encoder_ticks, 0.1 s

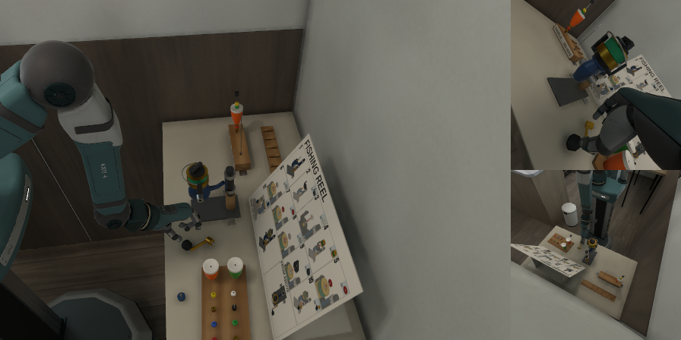R joints -13 51 137 -56 -14, 477 101 67, 24 -9 -97, 90 40 18, 25, tips 15 19 124, 15 74 125, 6 44 74. Torso joints 737. Base. Camera 556 -442 973, 11 63 -77, 99 -12 4
1903,2625,3603,1410,1889,25,15,19,124,15,74,125,6,44,74,737,0,0,2048

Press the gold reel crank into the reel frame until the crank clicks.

1916,2609,3578,1492,2090,24,15,19,124,15,74,125,6,44,73,737,0,0,2048
